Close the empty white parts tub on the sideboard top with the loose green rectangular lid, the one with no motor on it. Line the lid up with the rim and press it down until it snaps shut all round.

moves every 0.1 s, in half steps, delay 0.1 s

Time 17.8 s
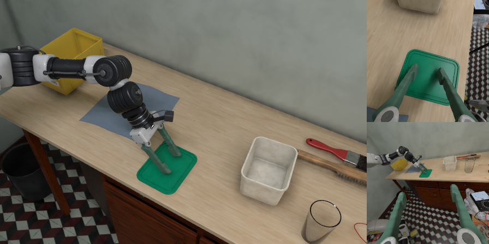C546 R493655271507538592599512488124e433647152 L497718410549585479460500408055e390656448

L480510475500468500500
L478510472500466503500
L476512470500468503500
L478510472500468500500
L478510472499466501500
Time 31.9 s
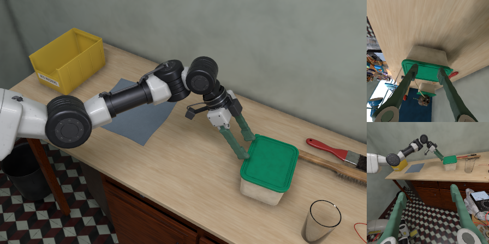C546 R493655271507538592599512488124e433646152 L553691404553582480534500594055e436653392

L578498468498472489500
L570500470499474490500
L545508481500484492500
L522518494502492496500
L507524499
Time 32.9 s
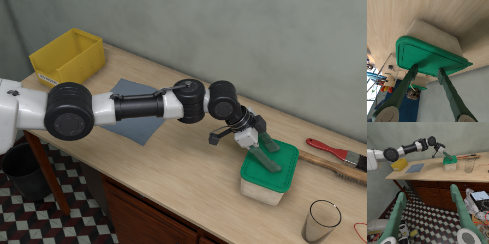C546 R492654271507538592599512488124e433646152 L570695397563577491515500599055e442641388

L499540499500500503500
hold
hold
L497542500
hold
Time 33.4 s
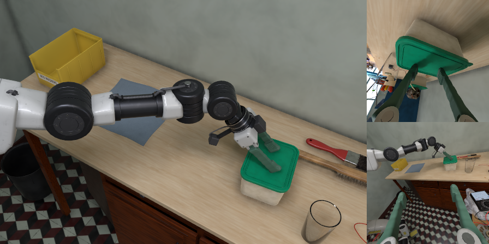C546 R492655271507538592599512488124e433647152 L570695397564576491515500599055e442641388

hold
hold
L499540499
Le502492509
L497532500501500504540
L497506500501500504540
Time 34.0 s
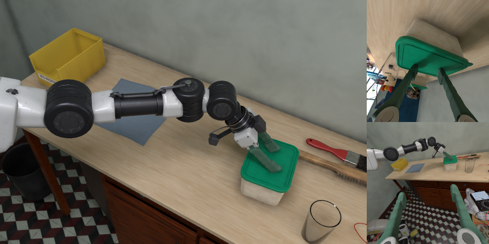C546 R492655271507538592599512488124e433647152 L570695397564576491515500599055e442640389

L493476501500500503540e495512507
L480448502499500501540e488526511
L464432505500500500540e481544509
L443444505500502500540e475556511
L433454509500502500528
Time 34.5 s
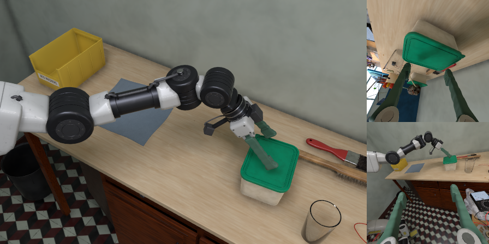C546 R493655271507538592599512488124e433647152 L562683397563577491514500599110e438651392

L424462514
L414466515
L410466516
L416470513
L447484510
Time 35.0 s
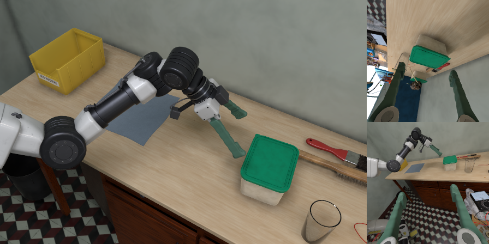C546 R493655271507538592599512488124e433647152 L542673401564576491515500599124e433663384

hold
hold
L500502503
hold
L499500499
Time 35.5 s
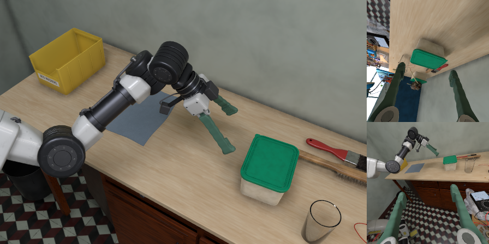C546 R493655271507538592599512488124e433647152 L538672402563577490515500599124e433663377

hold
hold
hold
hold
hold
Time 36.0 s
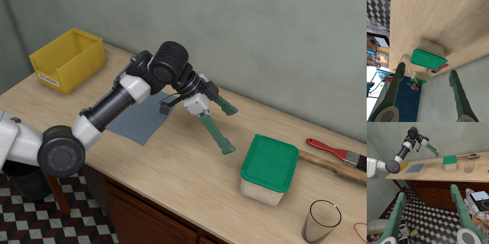C546 R493655271507538592599512488124e433647152 L537672402563577490515500599124e433663377

hold
hold
hold
hold
hold
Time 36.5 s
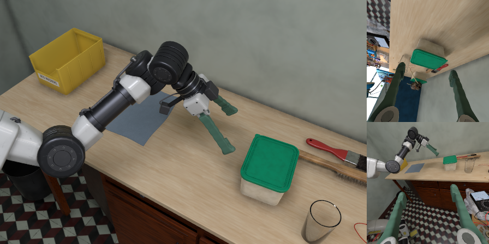C546 R493655271507538592599512488124e433647152 L537672402563577490515500599124e433663377

done
